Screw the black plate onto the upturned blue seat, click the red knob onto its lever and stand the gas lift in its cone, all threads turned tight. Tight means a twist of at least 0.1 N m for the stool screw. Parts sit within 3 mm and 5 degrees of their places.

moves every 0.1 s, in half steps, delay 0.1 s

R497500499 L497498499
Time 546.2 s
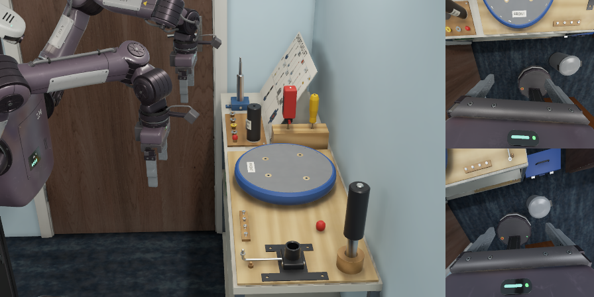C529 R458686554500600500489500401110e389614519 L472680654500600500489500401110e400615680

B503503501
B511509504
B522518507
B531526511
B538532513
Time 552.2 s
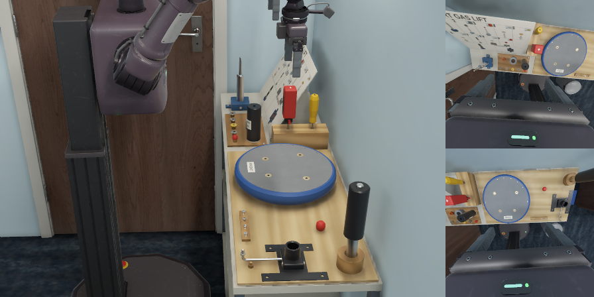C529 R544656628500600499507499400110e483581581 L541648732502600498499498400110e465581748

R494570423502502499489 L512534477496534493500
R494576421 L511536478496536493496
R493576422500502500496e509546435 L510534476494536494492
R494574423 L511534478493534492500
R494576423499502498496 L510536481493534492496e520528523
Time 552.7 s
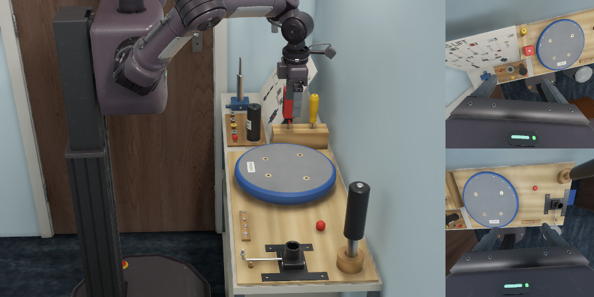C529 R543676607500600500505500400095e484592562 L545658726506599492466494406096e466586754

R492576424e503556443 L510536481494536494500e524534523
R492574424500502500496e504566442 L510538481494536494497e525534520
R494576423e501566449 L511536478494534494500e524534519
R495576422500500500495e495562455 L509534479494534494496e523534517
R495576425e493564458 L508536482493534492500
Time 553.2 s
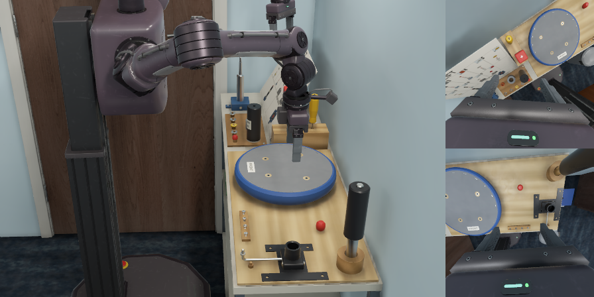C529 R542698586499600501504501400082e482608546 L548668721508598484436493423085e472595761

R494576428499502498496e492568461 L508536482493536492496e521528509
R494578428e489568465 L508536482494536494500e527530508
R494578428499502498496e489562472 L509536479494534494497e529534507
R495580430e489560476 L510538481494534494500e526534506
R494580432500502500497e490560483 L508538482493534495496e524532502
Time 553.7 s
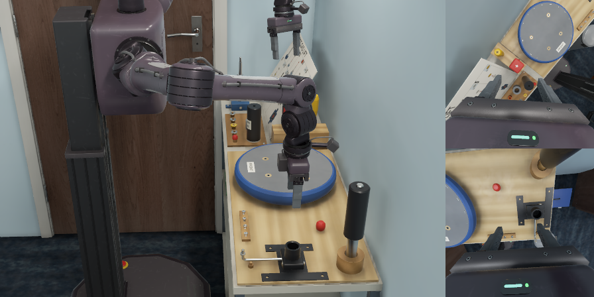C529 R542720566500600500503500400074e478626536 L551679715507597476414494449078e477603764

R494576439e493552488 L507536484493534492500e522526499
R495568450e499542494 L506536485493536492496
R496548468 L505536484494536494500e524522494
R498528488 L506538485494534494497e527530494
R499510498 L505536488494532494500
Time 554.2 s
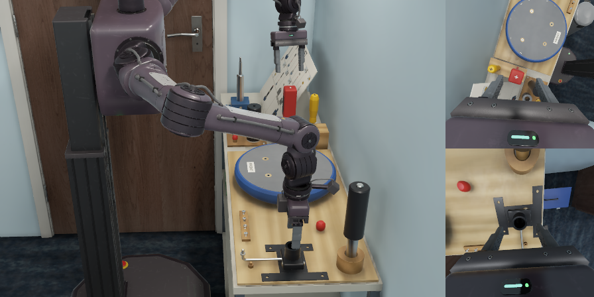C529 R541737554500600501502501400071e476636534 L554690710503595469402497481067e482610763

L502532492494530494500
L500522496495520496500
L499514498498510497500
L497504499499504498500
L497500502500502500500
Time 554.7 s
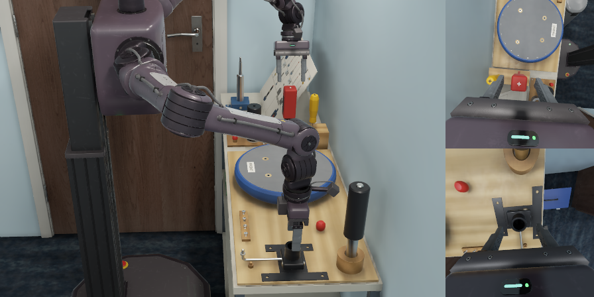C529 R541737554500600500502500400071e476636534 L555695708501594466400500498067e485613763

hold
hold
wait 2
R497496504 L497498502
R496496505 L495498503
hold
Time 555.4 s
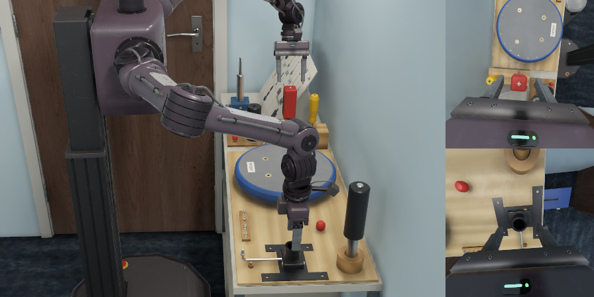C529 R541737555500600501502501400071e476636534 L554695709501594466400500498067e485612763

L497498502
hold
hold
R498516501
R498536501499502498500e516520507
R498548501e519522510
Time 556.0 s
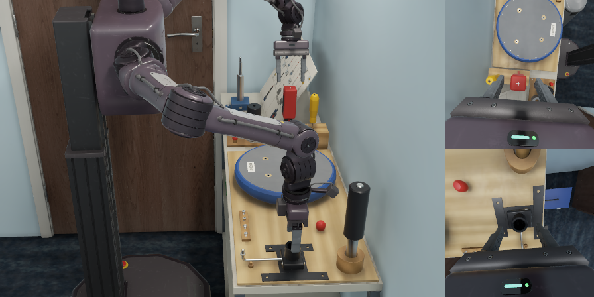C529 R541741555500600500502500400071e477638535 L554695709501594466400500498067e485613763

R498546501e519518510
R499532503
R497516502
R498504501
hold
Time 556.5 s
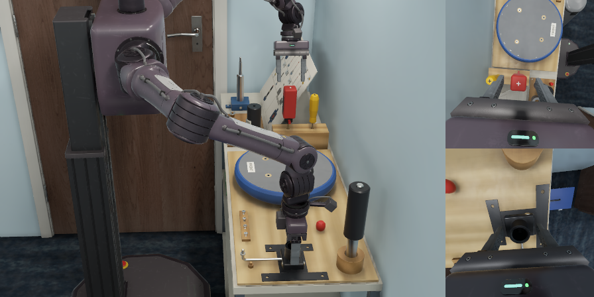C529 R541749555501600500501500400071e479640536 L554695709501594466400500498067e485612763

hold
R497498502498500501460
R497498502498500501460
R498498501500500500460
hold
R498498501500500500460
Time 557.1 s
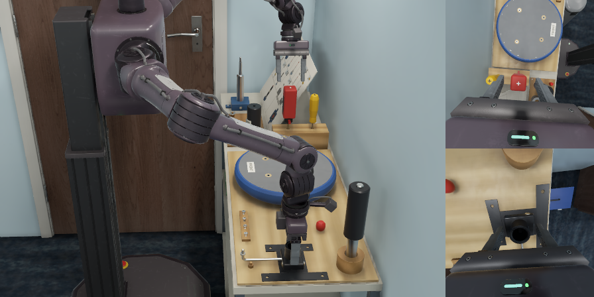C529 R541749555500600500501500400055e480640536 L554695709501594466400500498067e485612763

R497498502500500500460
R498498501500500500490
R497498502500500500490
R497492502499500498490
R497470504
R501444511500500500500
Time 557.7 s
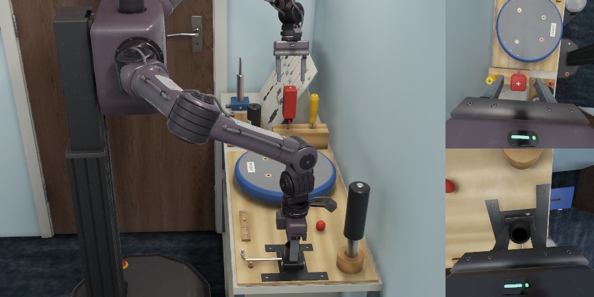C529 R540748555500600500501500400040e478640535 L555695709500594466400500498067e485612763

R505430541
R509428573500498500500
R513444596500484500500
R514462607500468500500e554476534
R513474610500462500500
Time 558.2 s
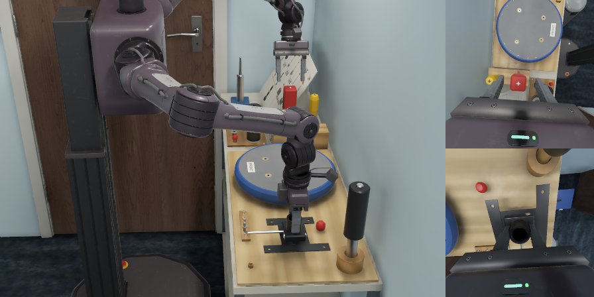C529 R543733571500600500510500400040e484635539 L554695709501594466400500498067e484612763

R515478609500462500500
R513484610500462500500
R510488609500462500500
R511492610500462500500e564492570
R513494610500462500500e561490576
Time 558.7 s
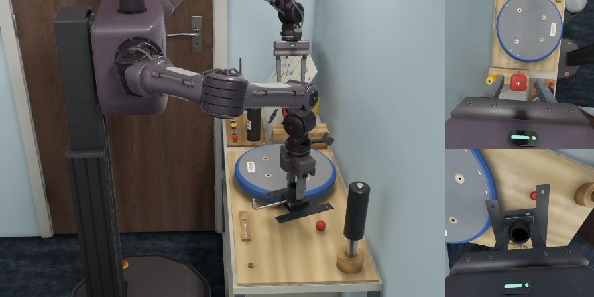C529 R547730601500600500545500411040e501632554 L554695709501594466400500498067e484612763

R515496609502462499500e556496579
R515500609502462499500e551502584
R513502610499462498500e547500593
R511504606499462498500e541504598
R511506597500462500500e532504594
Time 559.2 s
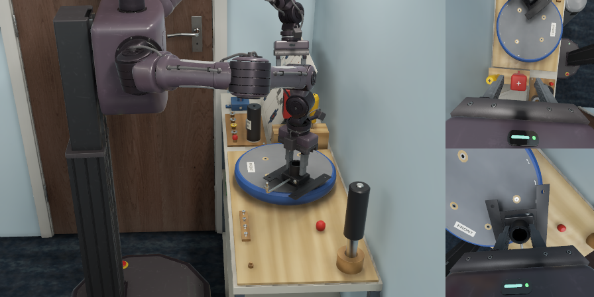C529 R551731632500600500574499433040e514632578 L554695709501594466400500498067e484612763

R510508584502462499500
R507506558502462499500
R502502529500462500500
R499498510500450500500
R498496501502440499500
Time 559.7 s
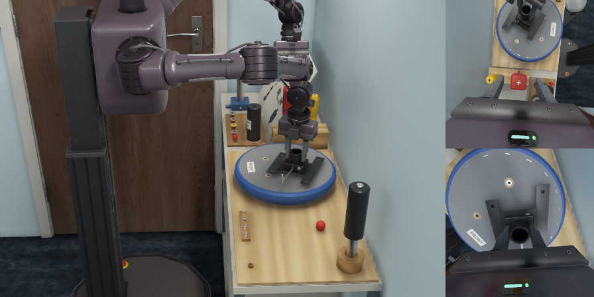C529 R553734649500600500594500466040e517632591 L554695709501594466400500498067e484612763

R498494497502448499500
R498494497500464500500e500488512
R498496497499480498500
hold
R497496499500500500500
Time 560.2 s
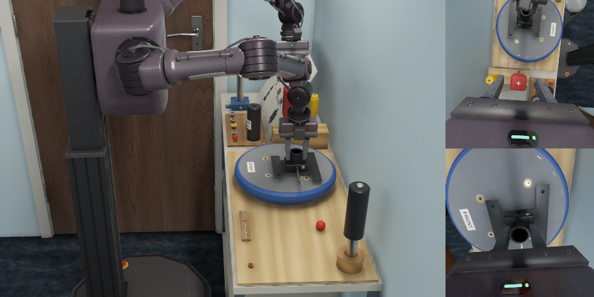C529 R553733649501600500600499501040e517629592 L554695709501594466400500498067e484612763

hold
hold
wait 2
R495496496
R497496495
hold
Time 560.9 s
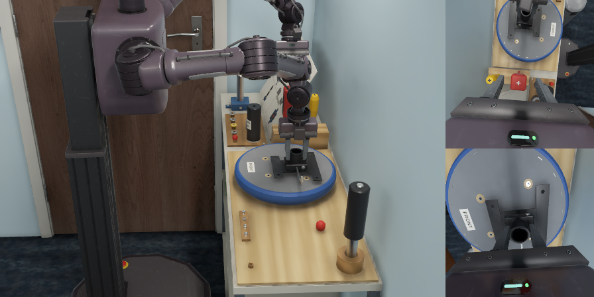C529 R553734648500600500600500501040e517630592 L554695709501594466400500498067e484612763

hold
hold
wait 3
R485498506
R472500516
R465500520
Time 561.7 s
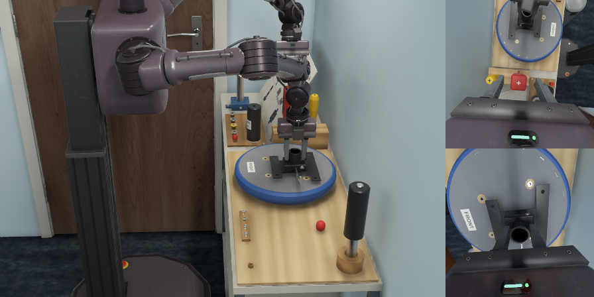C529 R551734650500600500600500501040e517630592 L554695709501594466400500498067e484612763

R466500521
R477502513
R489502504
R497502499
R499500498500498500500
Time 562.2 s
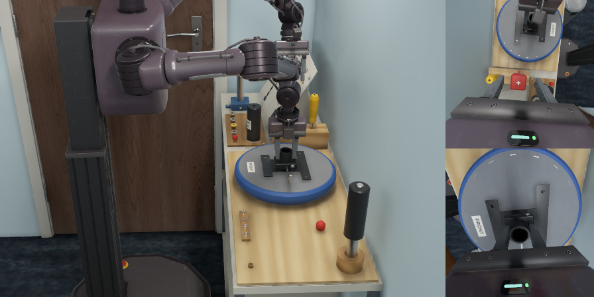C529 R546736653500600500600500501040e517631593 L554695709501594466400500498067e484612763

R498498497
hold
hold
R497498499500502500520
hold
R497498499
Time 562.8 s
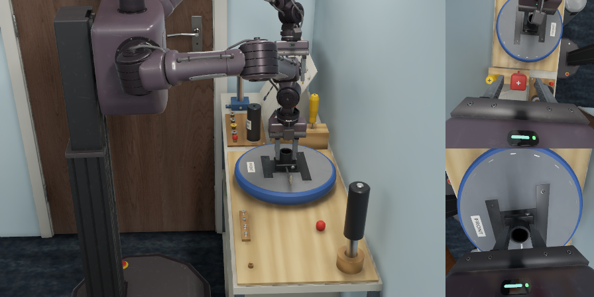C529 R546736653500600500600500501040e517631594 L554695709501594466400500498067e484612763

hold
hold
hold
R498494497
R498482497
